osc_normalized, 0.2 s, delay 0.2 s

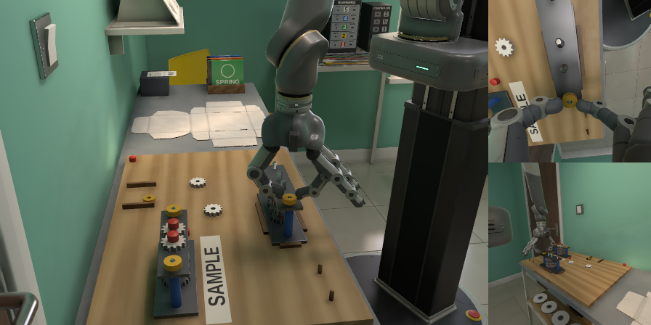R 547 139 117, 0 0 -100, -82 57 0, 20, tips 0 -23 158, 30 125 157, 0 21 161, -30 125 157. Base. Camera 1016 761 555, -46 -78 -43, -86 51 0

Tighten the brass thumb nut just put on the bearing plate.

[0.002, -0.001, -0.004, 0.000, -0.001, -0.364, 0.94, 0.000, 0.046, -0.022, 0.000, -0.043, 0.037, 0.000, -0.081, -0.040, 0.000, -0.043, 0.037, 0.000, 0.000, 0.000]
